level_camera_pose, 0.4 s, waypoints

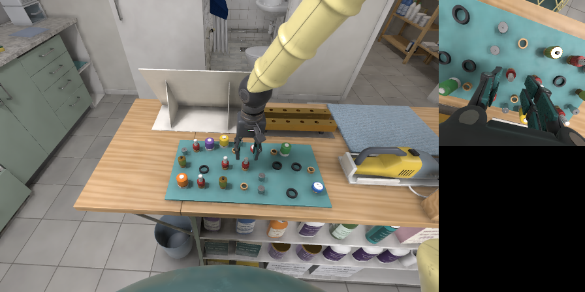R 92 523 485, 0 100 0, -100 0 5, 46. Base. Camera 626, 0 72 70, 100 0 0
R523631371500600500400500505046 B500500500

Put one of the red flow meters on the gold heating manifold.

R524645372500600500400500505046
